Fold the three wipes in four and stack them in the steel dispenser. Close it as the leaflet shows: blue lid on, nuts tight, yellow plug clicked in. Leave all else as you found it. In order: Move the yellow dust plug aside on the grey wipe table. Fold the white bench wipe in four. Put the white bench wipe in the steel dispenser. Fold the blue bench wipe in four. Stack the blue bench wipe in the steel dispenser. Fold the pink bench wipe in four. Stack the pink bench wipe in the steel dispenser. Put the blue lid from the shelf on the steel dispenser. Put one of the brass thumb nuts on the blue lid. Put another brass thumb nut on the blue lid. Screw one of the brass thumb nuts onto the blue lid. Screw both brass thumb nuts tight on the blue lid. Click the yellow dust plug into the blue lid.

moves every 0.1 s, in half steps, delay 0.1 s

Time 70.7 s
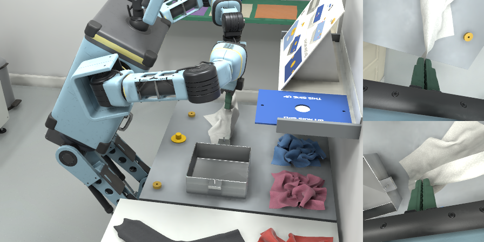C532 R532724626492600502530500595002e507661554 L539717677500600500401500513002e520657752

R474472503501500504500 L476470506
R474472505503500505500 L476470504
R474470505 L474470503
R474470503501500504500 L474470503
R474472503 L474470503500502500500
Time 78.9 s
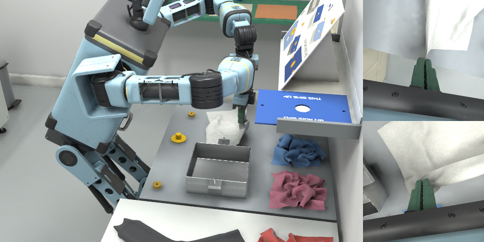C532 R545740625500600501530499595002e510669557 L552731676500600500401500513002e524665748

hold
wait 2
R498500499 L496502501
R494500500 L490504499
R488502499 L484506499
R484506499498498499500 L477508502
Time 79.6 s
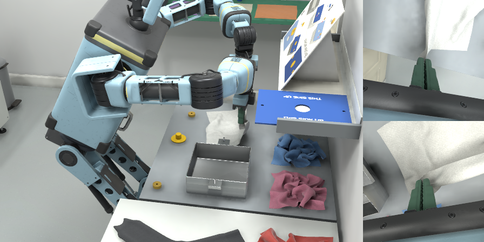C532 R545740625500600501530499595002e510669557 L551731676500600500401500513002e524665748

R484508499498496499500 L472512503
R483508501500496500500 L473514501
R484508499500496500500 L473516501
R482510499 L475516501
R484510499500498500500 L477518502e499502504
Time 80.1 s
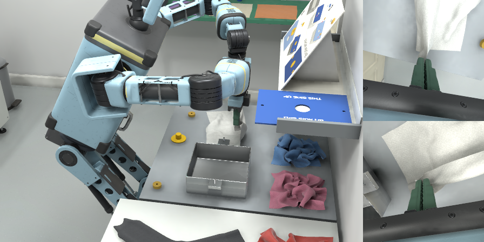C532 R540742624501600500527500596002e509669555 L543735676500600500401500513002e523666750

R484512499500496500500 L477520502e499502502
R485514500500496500500 L477522500e499506502
R484518499499496502500 L475524499e501512502
R485512500 L477520500e502508501
R487512501500496500500 L479520500
